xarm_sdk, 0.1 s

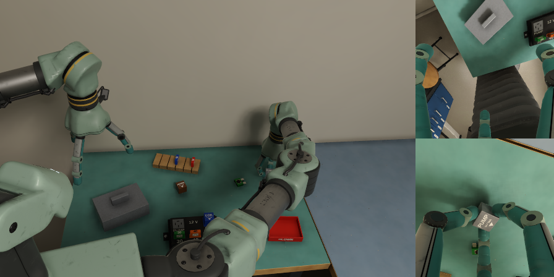R 508 -622 33, -1 0 -100, -90 43 1, 24, tips 0 -18 145, 19 9 147, -19 10 146. L 445 -86 293, 0 0 -100, 0 -100 0, 142, tips 0 82 147, 71 -41 147, -71 -41 147. Camera -220 -122 903, 71 -26 -66, -30 -95 6
right.set_servo_cartesian([507.8, -622.0, 32.9, 179.7, 0.0, -115.3])
right.set_gripper_position(144)
right.move_thumb(0.0, -17.6, 145.3)
right.move_index(18.6, 9.2, 146.7)
right.move_middle(-19.4, 9.7, 146.4)
left.set_servo_cartesian([444.9, -86.2, 293.4, -179.9, 0.1, 0.1])
left.set_gripper_position(850)
left.move_thumb(0.0, 82.0, 146.6)
left.move_index(71.1, -41.0, 146.5)
left.move_middle(-71.1, -41.1, 146.5)

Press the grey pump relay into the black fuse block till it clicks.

right.set_servo_cartesian([508.0, -622.6, 44.3, 179.7, 0.0, -115.4])
right.set_gripper_position(54)
right.move_thumb(0.0, -0.7, 136.4)
right.move_index(-7.5, -4.3, 131.2)
right.move_middle(6.4, -3.2, 131.3)
left.set_servo_cartesian([444.7, -86.1, 293.5, -179.9, 0.2, 0.1])
